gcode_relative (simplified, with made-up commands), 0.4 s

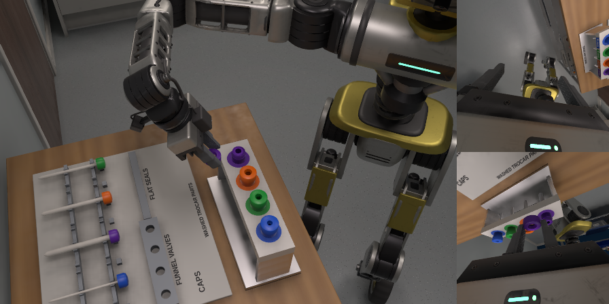R 338 -318 190, -21 45 -87, -91 -42 0, 33. L 307 149 382, 0 0 -100, 0 -100 0, 110. Base. Camera 848 -81 910, -57 -23 -79, -37 93 0

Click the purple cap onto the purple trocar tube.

T1 G91 G1 X-28.3 Y-3.2 Z-2.1 A0.0 B0.0 C0.0 S0.0
